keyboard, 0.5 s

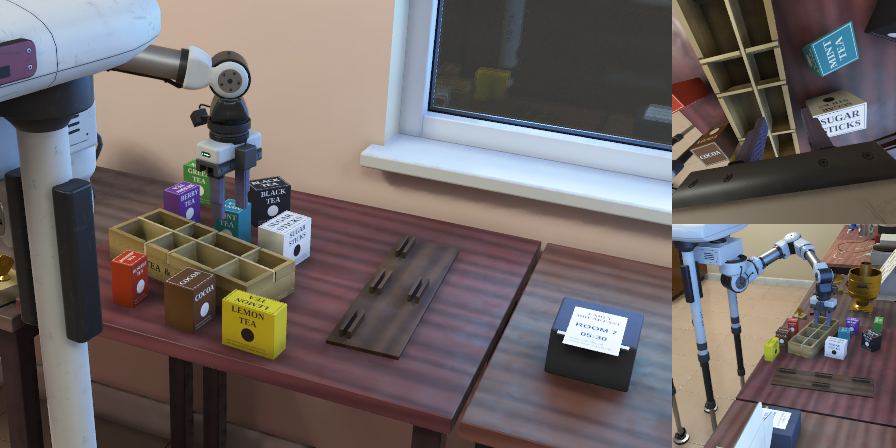R -144 629 1444, 2 100 -1, 57 0 82, 48. Base. Camera 750, 2 41 91, 100 -5 0

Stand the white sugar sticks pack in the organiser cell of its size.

> d76 f3 w40 q3 z53
